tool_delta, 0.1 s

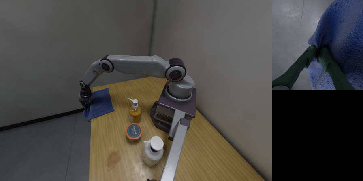R -375 564 419, -27 96 -9, 91 29 29, 7. Camera 1301, 0 69 73, 100 0 0

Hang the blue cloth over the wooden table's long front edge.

R501500504500500500501
